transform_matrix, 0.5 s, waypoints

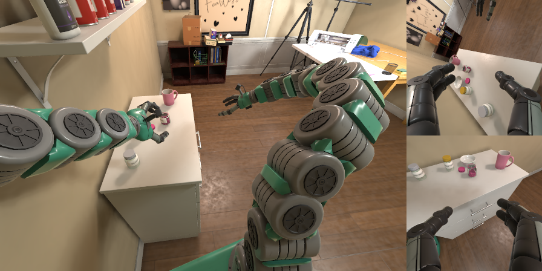R 665 -374 194, 54 62 -58, 77 -64 3, 81, tips 0 -49 146, 12 49 147, -12 49 147. L 505 -42 317, 68 -51 -52, -68 -19 -70, 73, tips 0 48 146, 12 -43 147, -12 -43 147. Camera 28 -28 677, 68 -25 -68, -34 -94 0
right matrix: 0.352 0.766 0.538 0.665 0.456 -0.643 0.615 -0.374 0.817 0.029 -0.576 0.194; gripper: 0.081; thumb: 0.000 -0.049 0.146; index: 0.012 0.049 0.147; middle: -0.012 0.049 0.147
left matrix: -0.258 -0.684 0.682 0.505 -0.840 -0.191 -0.509 -0.042 0.478 -0.704 -0.525 0.317; gripper: 0.073; thumb: 0.000 0.048 0.146; index: 0.012 -0.043 0.147; middle: -0.012 -0.043 0.147

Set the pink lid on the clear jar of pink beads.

right matrix: 0.321 0.805 0.499 0.718 0.467 -0.592 0.656 -0.320 0.824 0.022 -0.566 0.160; gripper: 0.092; thumb: 0.000 -0.055 0.145; index: 0.012 0.054 0.146; middle: -0.012 0.054 0.146
left matrix: -0.518 -0.390 0.761 0.576 -0.852 0.312 -0.420 -0.092 -0.074 -0.866 -0.494 0.264; gripper: 0.074; thumb: 0.000 0.046 0.146; index: 0.012 -0.045 0.146; middle: -0.012 -0.045 0.146
